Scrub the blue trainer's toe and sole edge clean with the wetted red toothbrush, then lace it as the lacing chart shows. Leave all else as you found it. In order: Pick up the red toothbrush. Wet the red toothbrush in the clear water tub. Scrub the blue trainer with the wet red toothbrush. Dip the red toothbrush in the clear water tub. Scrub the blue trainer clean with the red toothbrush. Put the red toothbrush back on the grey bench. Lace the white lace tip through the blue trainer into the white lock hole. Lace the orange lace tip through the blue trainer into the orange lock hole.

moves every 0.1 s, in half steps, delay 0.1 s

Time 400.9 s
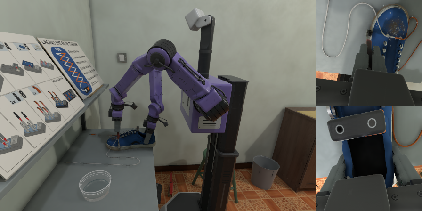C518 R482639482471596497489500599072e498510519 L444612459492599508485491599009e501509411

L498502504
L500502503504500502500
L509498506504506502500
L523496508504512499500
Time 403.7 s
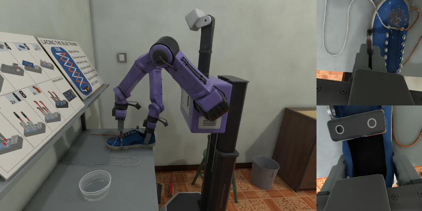C518 R482639482471596497489500599072e498510519 L450611460491599508492491599009e504506411

L567504518509498471500e493510470
L559504517511498470500e485516469
L550506515509488471500e486516478
L542504514504474475500e491508491
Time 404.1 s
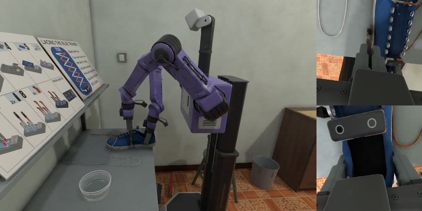C518 R482639482471596497489500599072e498510519 L462612463503599510490491599009e505506409

L520502508498452484500
L496500501497440495500
L470498497496450508500
L453498492497470520500
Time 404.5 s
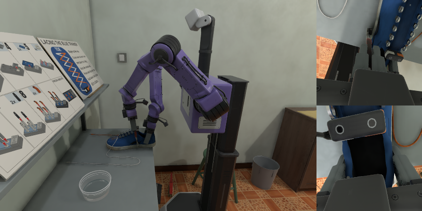C518 R482639482471596497489500599072e498510519 L467612464511599510468494595009e505506411

L439498490498488528500
L429498487499496530500
L421498486499498523500
L416500486500506514500
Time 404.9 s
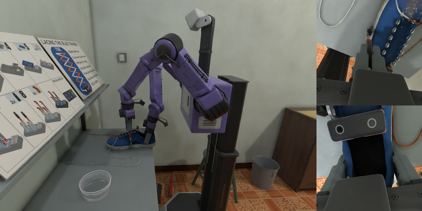C518 R482639482471596497489500599072e498510519 L458612462498600507458493590009e508504415

L420500488501536509500
L433502492503566508500
L469502498504562509500e476524453
L510502503504540509500e499500468
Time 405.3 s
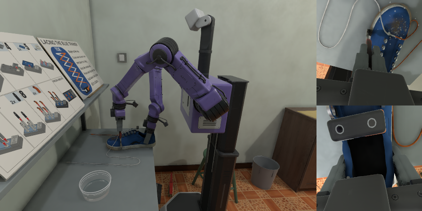C518 R482639482471596497489500599072e498510519 L446611460494600507475492596009e503508413

L547502511e522478486
L569500517503504500500e529472496
L577502521506500488500
L575502522506498478500
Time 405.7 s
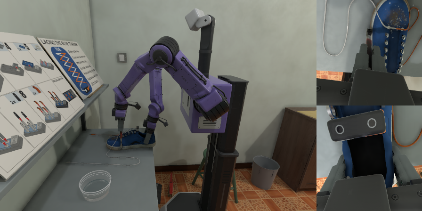C518 R482639482471596497489500599072e498510519 L450611460491599509492491599009e504506410

L567504518509498471500
L562504517511498470500
L553504516508488470500
L542504514506474474500
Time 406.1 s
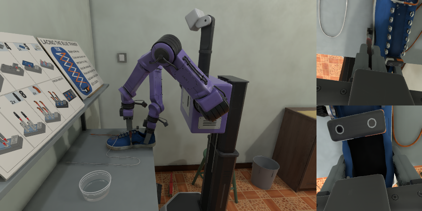C518 R482639482471596497489500599072e498510519 L462612463503600509490491599009e505506409

L517502507501452484500
L494500502495440496500
L470498497496450508500
L453498492496470522500
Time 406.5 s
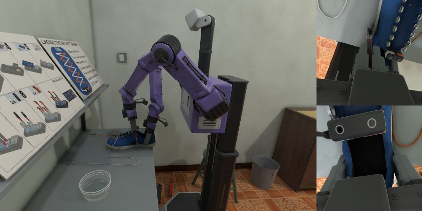C518 R482639482471596497489500599072e498510519 L467612464511599510469494595009e506505411

L439498490498488528500
L429500487499496530500e508494514
L422500484501498522500e491508501
L418500485502504513500e476520490
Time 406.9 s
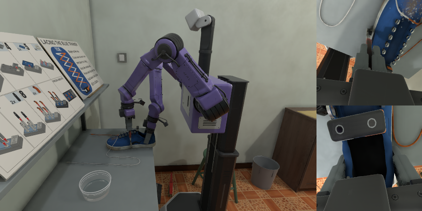C518 R482639482471596497489500599072e498510519 L458611462498600507458493591009e508503416

L426502489503530510500e466530473
L439500494501556509500e466534463
L462502498503552508500
L480502500505530506500
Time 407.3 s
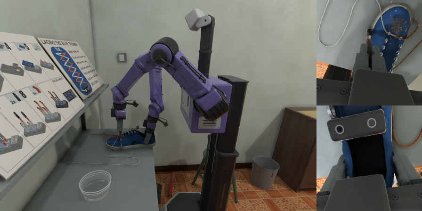C518 R482639482471596497489500599072e498510519 L446611460494600507472492596009e503508414

hold
hold
hold
L508500504504510502500
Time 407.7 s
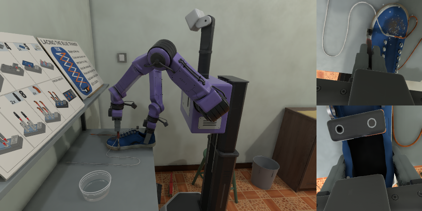C518 R482639482471596497489500599072e498510519 L444611459493599508485491599009e502510411

L520498508504518502500
L544498510504518499500
L565500515
L576502520506502488500
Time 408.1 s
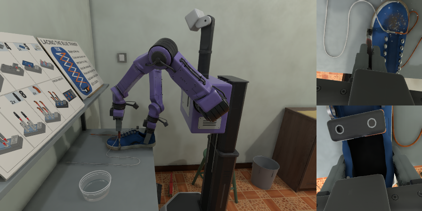C518 R482639482471596497489500599072e498510519 L447611460492599508493492599009e503508411

L574502521508500480500
L567502518509498471500
L560504518508498470500
L552506514508486470500
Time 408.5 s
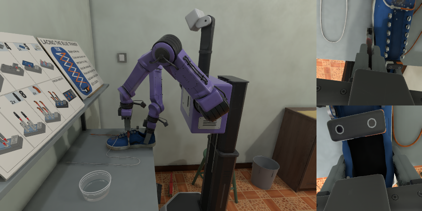C518 R482639482471596497489500599072e498510520 L459611462500600509494491599009e506505410

L541504512506470474500
L519502509500452483500e499498506
L494500502495442496500
L472498498496454508500
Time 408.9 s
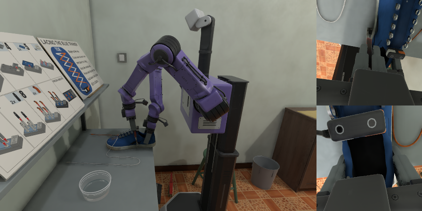C518 R482639482471596497489500599072e498510519 L466612464512599511479492597009e505506410

L453498492498472521500
L439498490498488528500
L429498487499494530500
L422500487501498522500
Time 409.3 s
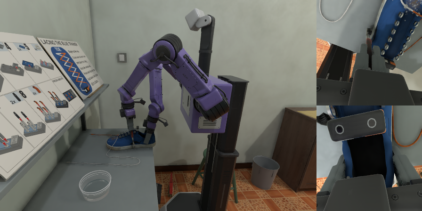C518 R482639482471596497489500599072e498510519 L461611463504600508461494592009e507504414

L419500487502504513500
L424500490503530510500
L440502492504552509500
L464500484503548508500e479522454
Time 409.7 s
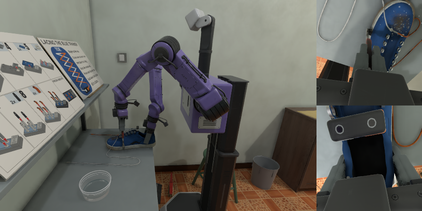C518 R482639482471596497489500599072e498510519 L449611460495600507465492593009e504507415

L483500473505528506500
L496502474
hold
hold
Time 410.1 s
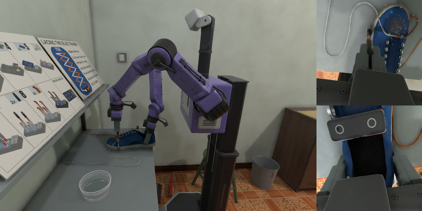C518 R482639482471596497489500599072e498510519 L444611457493599510486489598009e502509408

hold
L522460479497502502500
L543424457495502506500
L547412417493502510500
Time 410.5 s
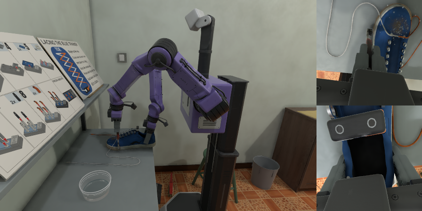C518 R482639482471596497489500599072e498510519 L445610456493599510487490599009e503508407

L537430387491502509500
L524448365491502509500e583466416
L517456355491502509500e582478412
L517464352490502510500e581488414
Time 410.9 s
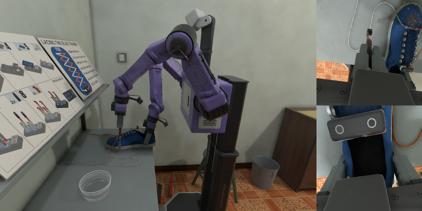C518 R482639482471596497489500599072e498510519 L452597439487599506489493599009e518498396

L519470351490502510500e580496420
L519482351490502510500e577504425
L515490353489502508500e572526404
L516498368490502507500e561578358
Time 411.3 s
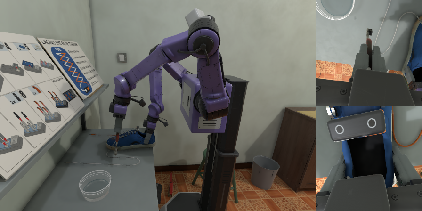C518 R482639482471596497489500599072e498510519 L456591414480598501490497599009e532497381

L514500382492502506500e550634326
L510502394493502507500e545672330
L503502422e532642383
L500502456495498503500e515586442
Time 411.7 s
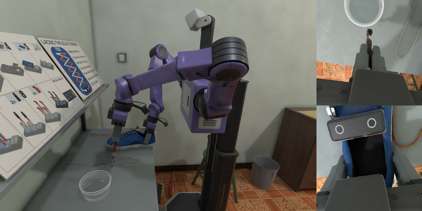C518 R482639482471596497489500599072e498510519 L459590394476597498493500600009e542515355

hold
hold
hold
hold
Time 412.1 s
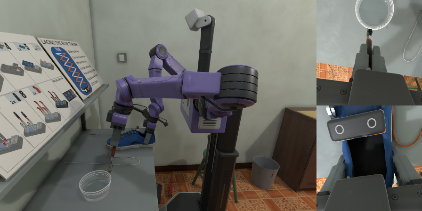C518 R482639482471596497489500599072e498510519 L459590388474597496492502600009e544525348

hold
L464524498e467510502
L433546496e437506511
L416566496e419502521
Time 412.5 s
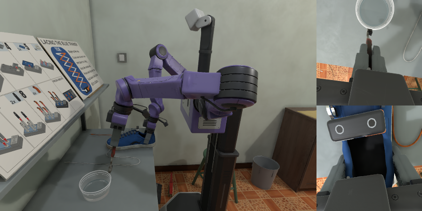C518 R482639482471596497489500599072e498510519 L458591388474597496492502600009e543526348

L420570496e426502524
L444570498e444506518
L464568498e460514509
L482568498e471518504
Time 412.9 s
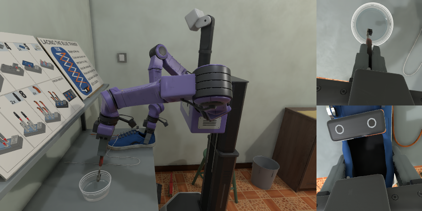C518 R482639482471596497489500599073e498510519 L446602388476597496492502600009e530526352

L490564497e478518501
L496546488e492516496
L498524484e503512493
L497508502e496502501
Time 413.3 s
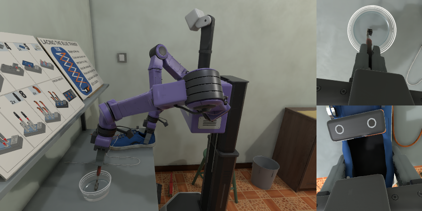C518 R482639482471596497489500599072e498510519 L443612387475597496492502600009e526529353

L496502525e484492512
L496502522
L497498502
L499474488500500500500
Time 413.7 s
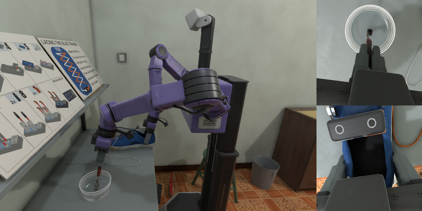C518 R482639482471596497489500599072e498510519 L443613389475597496492502600009e524528353

L499444488
L501416494
L500404507499504498500e525474504
L490398544494516499500e500462524
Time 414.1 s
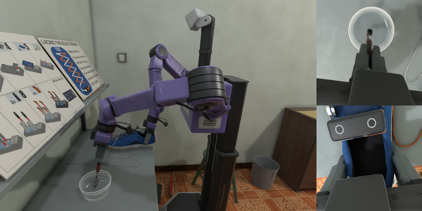C518 R482639482471596497489500599072e498510519 L443605387474597496492502600009e528526353

L477402585490534497500e471450548
L469424625485554496500e443448568
L473460647482572496500e430454580
L478498661478586496500e423468585
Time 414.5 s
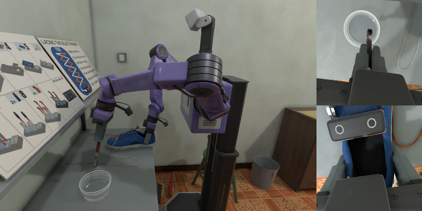C518 R482639482471596497489500599072e498510519 L441589399475597495508507599009e525519359

L482524668474596499500e418484588
L486538673473600500500e413500592
L487544674473602500500e412512597
L486546673472602498500e414522603
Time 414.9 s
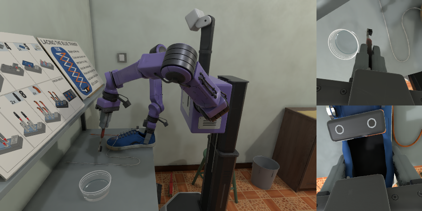C518 R482639482471596497489500599072e498510519 L438590426474596494557521580009e511515374

L482548670472602498500e417534611
L465554661470602502500e422548615
L448558651470600507500e430564615
L438562643477584499500e435582623
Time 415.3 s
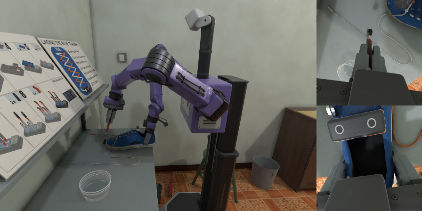C518 R482639482471596497489500599072e498510519 L435598455472596493591529529009e496519393

L439558635485564486500e446594630
L458542596491538484500e467574598
L477524551
hold
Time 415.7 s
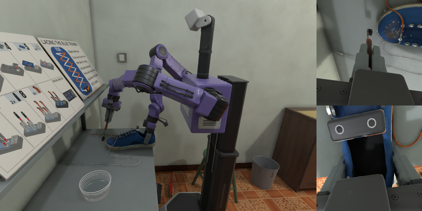C518 R482639482471596497489500599072e498510519 L426607478474596494596525487009e487534415

hold
L496502498
hold
L499508498502498499500
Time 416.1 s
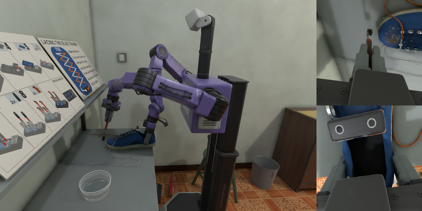C518 R482639482471596497489500599072e498510519 L425608480475597494596524484009e486535416

L502520496502496496500
L504526495501496492500
L508520494502498489500
L509508486511480492500
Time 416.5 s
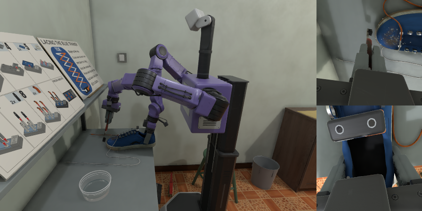C518 R482639482471596497489500599072e498510519 L426610479476597495596523486009e486536416

L506502467526444496500
L504500448539416499500e511472423
L505500438544406500500e516470410
L510502439542408497500e520472414
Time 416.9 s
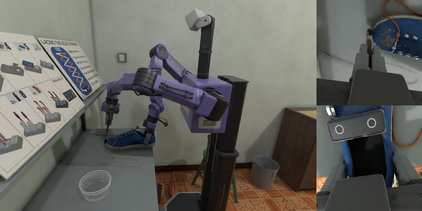C518 R482639482471596497489500599072e498510519 L427611475479598502597521513009e487534410

L513502446536410492500e520472439
L516504457528414487500e521472458
L519504462524418485500e519474472
L520504466522422482500e517478476
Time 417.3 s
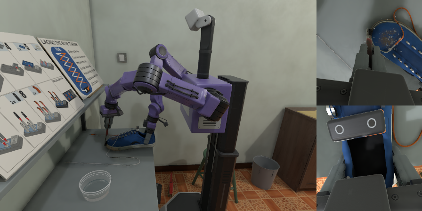C518 R482639482471596496489500599073e498510519 L429611466477597512576510564009e490529398

L522502469520426480500
L524502475518428480500
L526502481512426479500
L529500489508426477500
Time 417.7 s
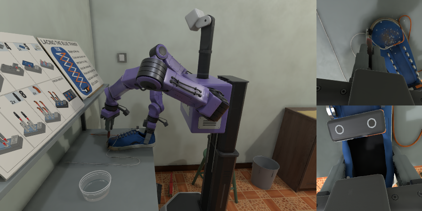C518 R482639482471596497489500599073e498510519 L433611460480597514540495592009e493524394

L528500495503428476500e509476523
L533500501501436477500e506480523
L540500504501446477500
L552500507503456480500
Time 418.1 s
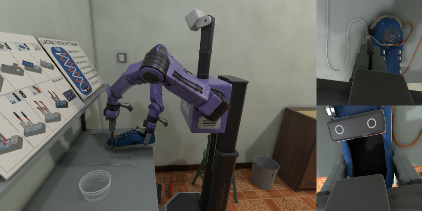C518 R482639482472596497489500599072e498510519 L438611458487599509497490599009e495520398

L564500511503462488500
L575500515504472492500
L582500518e530464501
L579502517503494490500e521478492
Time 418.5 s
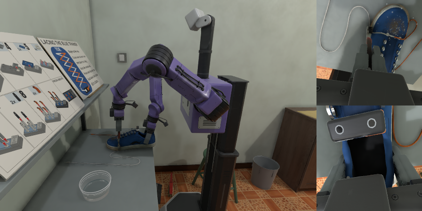C518 R482639482472596497489500599072e498510519 L447611459491599508473490596009e499514401

L559500514504500485500
L527502507505508489500
L500502500503520500500
L474502494502522506500
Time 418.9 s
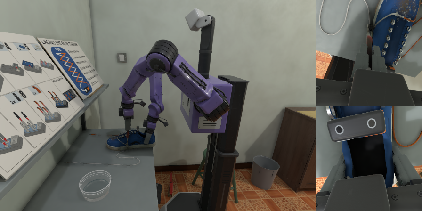C518 R482639482472596496489500599072e498510519 L458611462497600508470491595009e501511400

L449500490501516509500
L436500489500508507500
L439500490501504504500
L447502494501494502500e484520502
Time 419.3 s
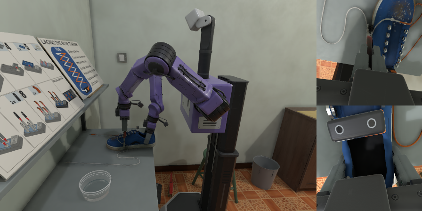C518 R482639482472596496489500599072e498510519 L453611460495599509480490598009e499514399

L449502497501478502500e487514509
L448502500502478503500
L444502501503496510500
L442502502504524519500
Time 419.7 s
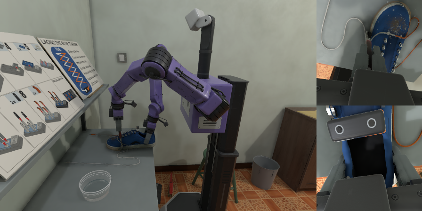C518 R482639482471596496489500599073e498510519 L445611459497600507473492596009e496517400

L450502502505548524500
L459502505506562525500
L464502508504572526500e494526460
L467502516500574524500e491528467
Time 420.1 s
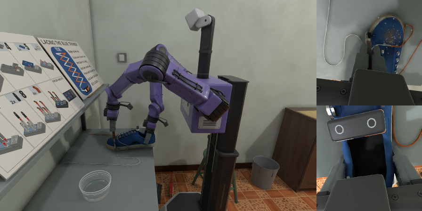C518 R482639482471596497489500599073e498510519 L437611459488599508495491599009e495520399

L469500522494576522500e487530482
L471498531490576520500
L473500534487578517500
L475502537486582515500
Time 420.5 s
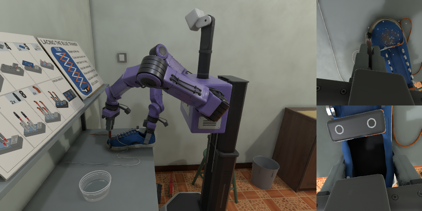C518 R482639482471596497489500599072e498510519 L432611461480598510539498592009e493524397

L478500541484586512500
L484500546479590508500e479538525
L487500554471592504500e477540546
L490500559466594500500e478538562
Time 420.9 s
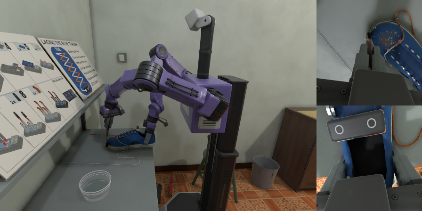C518 R482639482471596497490500599072e498510519 L428611467478597509577512562009e490529401

L498502558466596497500e482538560
L503504552468598493500e484538553
L507504547469598491500e488536553
L506504525483566493500e493522525
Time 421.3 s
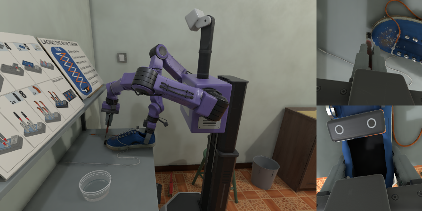C518 R482639482471596497490500599072e498510519 L427611476479598499597521509009e486535411

L501502487511506495500e498506467
L498502450532452497500e506488419
L501502433542422497500e514480399
L506504437540412494500e519476413
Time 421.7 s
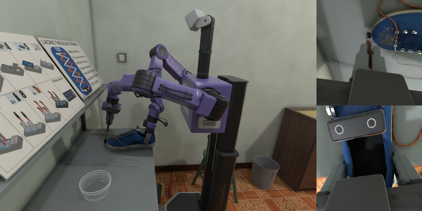C518 R482639482471596497489500599072e498510519 L427611477480598502598521493009e486536409

L512502447535412490500e521476433
L516504457528414487500e521474453
L519502462526418484500e519476464
L520504466523420481500e519476472
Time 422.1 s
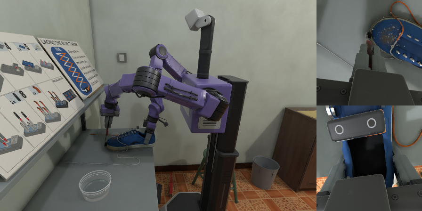C518 R482639482471596497489500599073e498510519 L429611467478597512588514545009e489532397

L524504468522424479500e517478476
L526504474516426478500e515478487
L527500483513426476500e512476499
L527500490507428475500e509476513
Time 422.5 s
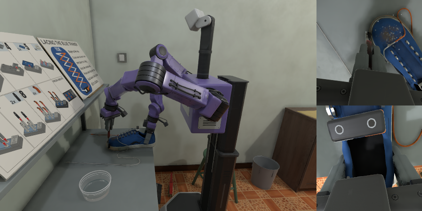C518 R482639482472596497489500599072e498510519 L432611461480597515559500581009e492527393

L528500497504430475500e506476523
L534500503504436475500e508478521
L543500506503446476500e509478516
L550500508505450479500e513476511
